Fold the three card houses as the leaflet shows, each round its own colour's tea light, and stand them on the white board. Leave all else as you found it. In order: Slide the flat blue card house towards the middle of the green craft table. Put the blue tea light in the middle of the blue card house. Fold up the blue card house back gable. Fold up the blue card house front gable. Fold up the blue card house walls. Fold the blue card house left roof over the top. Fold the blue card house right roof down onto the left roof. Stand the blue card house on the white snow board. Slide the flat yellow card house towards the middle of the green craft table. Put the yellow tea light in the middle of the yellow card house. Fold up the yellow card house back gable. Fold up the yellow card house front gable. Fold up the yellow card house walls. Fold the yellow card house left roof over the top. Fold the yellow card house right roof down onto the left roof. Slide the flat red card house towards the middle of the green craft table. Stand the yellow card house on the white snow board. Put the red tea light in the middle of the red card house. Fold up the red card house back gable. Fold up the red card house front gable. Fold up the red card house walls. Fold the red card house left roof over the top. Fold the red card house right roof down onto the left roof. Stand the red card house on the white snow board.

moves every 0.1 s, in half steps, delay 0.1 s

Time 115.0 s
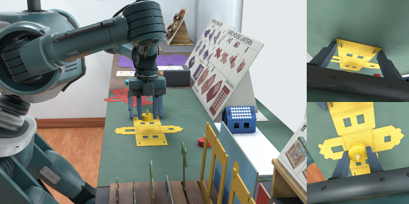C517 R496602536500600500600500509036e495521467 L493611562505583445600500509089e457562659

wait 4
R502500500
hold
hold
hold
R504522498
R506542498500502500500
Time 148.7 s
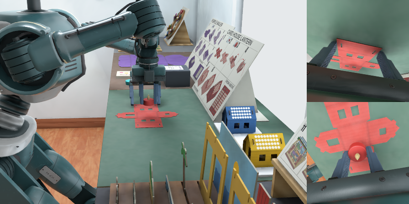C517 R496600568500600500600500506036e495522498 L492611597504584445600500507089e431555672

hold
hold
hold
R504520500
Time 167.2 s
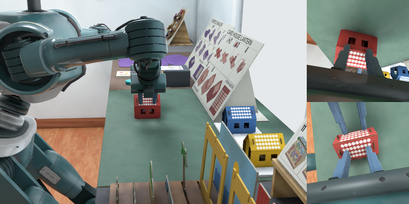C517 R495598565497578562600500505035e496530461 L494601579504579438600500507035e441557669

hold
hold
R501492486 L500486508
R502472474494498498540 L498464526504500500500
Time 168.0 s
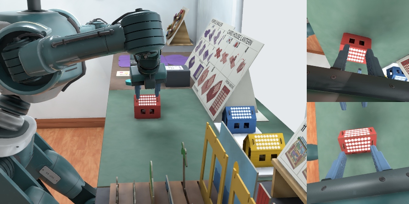C517 R495590561497584554598492518058e494525459 L493592591504588452600500507041e438552670

R490484503466448464500 L492454606554500505540
R490486507466448464500 L494454602554500505540
R487490509466450464500 L495460586546500503540
R487494511468448464500e486454575 L496468568534500502538
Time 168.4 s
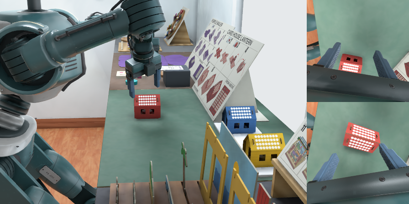C517 R493587562505595532579477557090e494516471 L491582612501599488600500507077e438546670

R487498511468448464500 L496482538520500503500
R487500511466448462500
R487500513468450462500
R487500515468450464500
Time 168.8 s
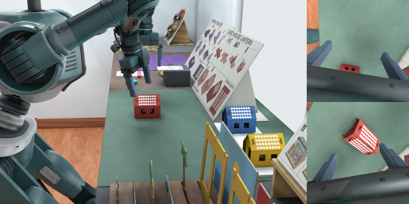C517 R490586565523596513544478587090e490507487 L491579619500600500600500507110e439544670

R487500515468448464500
R489502515468450466500
R487510515474460472500
R487518515483472481500
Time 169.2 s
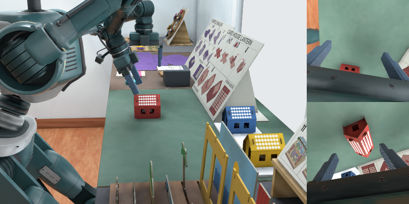C517 R488586567542591504509492599090e484502503 L491579619500600500600500507110e439544670

R491514510491486489500
hold
hold
hold
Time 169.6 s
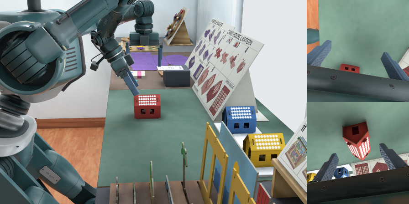C517 R486589570550587502496501600090e481502510 L491579619500600500600500507110e439544670

hold
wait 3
R516526501 L498500502
R534554502
R540564502500498500500 L500500500
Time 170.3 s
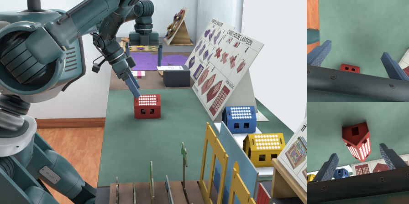C517 R489592570550587502496500600090e482503510 L491579619500600500600500507110e439544670

R538560502e532556502
R530546502e537562492
R522534501e531554488
R512516501e516530493
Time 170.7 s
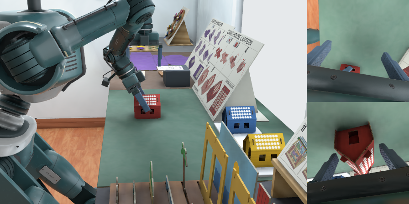C517 R496604570550587502495501600090e488514511 L491579619500600500600500507110e439544670

L500500500
R500500500
R500500500500500500472
hold
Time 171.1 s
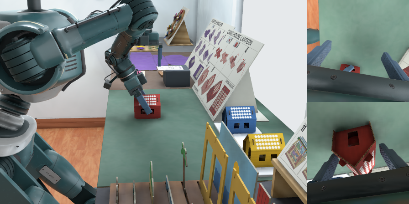C517 R497605570550587502495500600090e490518510 L491579619500600500600500507110e439544670

hold
hold
hold
hold
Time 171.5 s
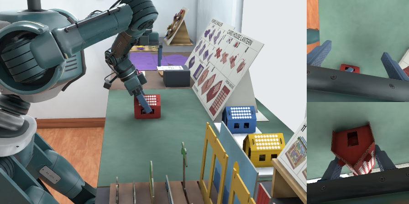C517 R497605570550587502495500600064e490518510 L491579619500600500600500507110e439544670

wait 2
R500472500
R500444498
R503422482
R508418462
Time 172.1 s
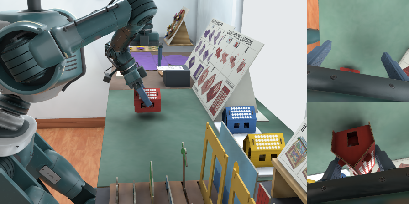C517 R497600570550587502495500600064e489514508 L491579619500600500600500507110e439544670

R514436437
R519462413
R524484399
R526496397500500500500
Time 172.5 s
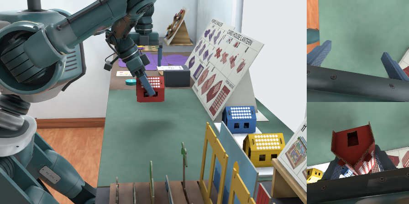C517 R500586555550587503495500600064e489506491 L491579619500600500600500507110e439544670

R538502404e492496399
R553502411
R573500426
R584500441498498500500
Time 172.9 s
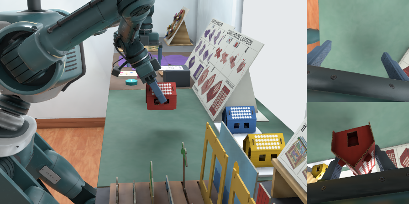C517 R507586537550587503495499600064e488505469 L491579619500600500600500507110e439544670

R593500449
R595500454
R597500454e496518468
R597500456500500498500e499518476
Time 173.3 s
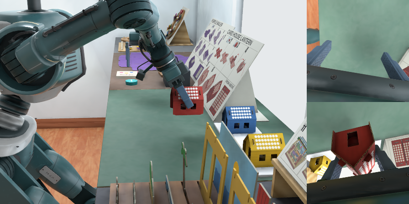C517 R526586525549587503493500600064e487510456 L491579619500600500600500507110e439544670

R597500458e503520482
R595500458
R595500456
R595504458
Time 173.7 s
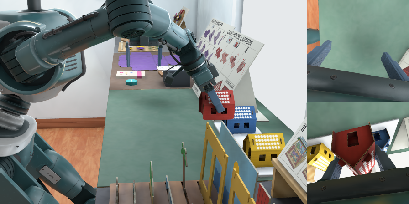C517 R547586516550587503493500600064e487514451 L491579619500600500600500507110e439544670

R591520459
R580540465
R554564475
R529578488
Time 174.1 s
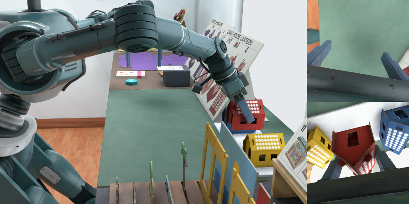C517 R568592506550587504493500600064e491522452 L491579619500600500600500507110e439544670

R510570499500498500500
R502550502
R500526500e504506506
R498514500
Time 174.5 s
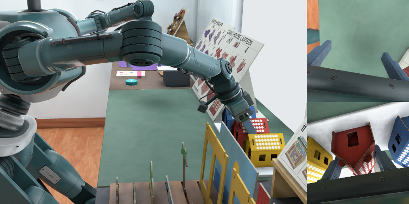C517 R570603505550586504493500600065e494530454 L491579619500600500600500507110e439544670

hold
hold
R498514500500500502514
hold
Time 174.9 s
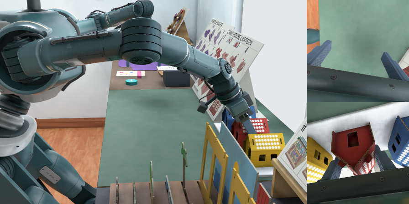C517 R570603505550586504493500600064e494529455 L490579619500600500600500507110e439544670

hold
hold
R498494502500500500512
R488476499
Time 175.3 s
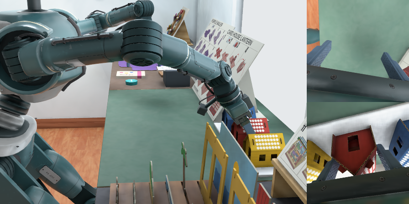C517 R570605505550587504493500600083e494530455 L491579619500600500600500507110e439544670

R476452497
R462428496
R452422497500500500520
R442434495
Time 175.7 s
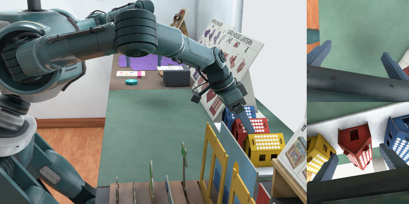C517 R565596505550587504492500600090e491524451 L491579619500600500600500507110e439544670

R434452494
R424458493
R420458493e460464466
R428462494
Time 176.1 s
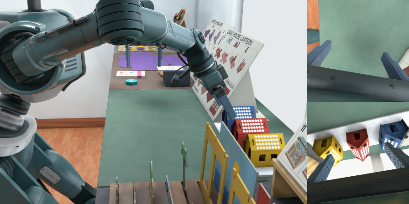C517 R551584504550586504492500600110e483516442 L491579619500600500600500507110e439544670

R444470497
R468486498
hold
R500500500
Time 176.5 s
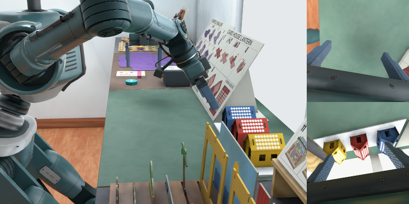C517 R539578503550587504492500600110e477512438 L491579619500600500600500507110e439544670

hold
hold
hold
hold
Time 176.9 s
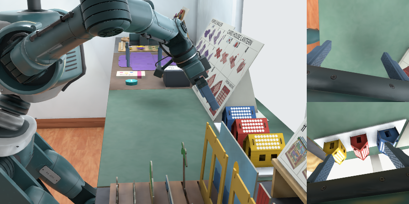C517 R539578503550587504492500600110e477512438 L491579619500600500600500507110e439544670

hold
hold
hold
hold
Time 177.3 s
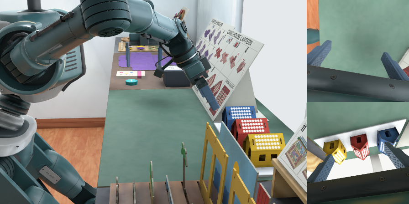C517 R539578503550587504492500600110e477512438 L491579619500600500600500507110e439544670

done
